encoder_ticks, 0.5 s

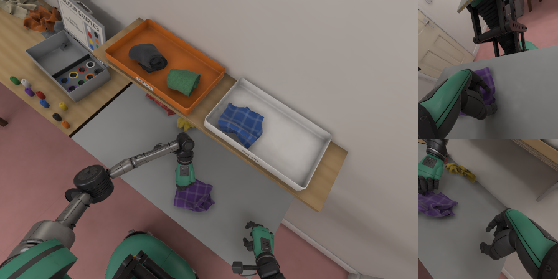R joints 105 78 -109 129 62 -39 45, 464 -178 133, 3 21 -98, 93 35 10, 16, tips 15 25 124, 15 68 125, 6 43 74, -10 40 66, -21 39 60. L joints 62 25 -54 64 89 -105 -110, 487 138 16, -2 -2 -100, 80 60 -3, 17, tips 15 -24 125, 15 -69 125, 6 -43 74, -10 -40 66, -22 -39 60. Torso joints 221. Base. Camera 322 3 978, 38 15 -91, 58 -81 11
3238,2933,810,3510,2756,1609,2562,16,15,25,124,15,68,125,6,43,74,-10,40,66,-21,39,60,2749,2338,1438,2777,3057,852,794,17,15,-24,125,15,-69,125,6,-43,74,-10,-40,66,-22,-39,60,221,0,0,2048

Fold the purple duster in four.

3238,2932,810,3509,2756,1609,2562,15,15,25,124,14,68,125,6,43,74,-10,40,66,-21,39,60,2751,2332,1436,2765,3057,849,789,9,15,-30,125,15,-66,125,6,-43,74,-10,-40,66,-21,-39,59,221,0,0,2048
